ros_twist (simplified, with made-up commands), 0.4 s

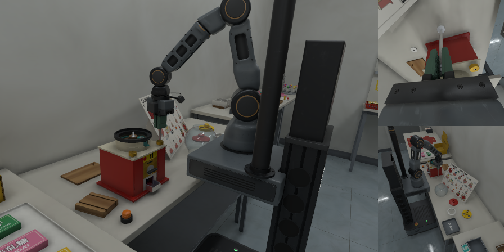R 354 124 188, -1 0 -100, -99 11 1, 7. Base. Camera -221 855 464, 50 -82 -29, -85 -53 5

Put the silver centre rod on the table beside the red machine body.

twist: {linear: {x: 0.000, y: -0.002, z: -0.080}, angular: {x: 0.00, y: 0.00, z: 0.00}}
gripper: {position: 0.000}
cmd_vel: {linear: {x: 0.000, y: 0.000}, angular: {z: 0.000}}
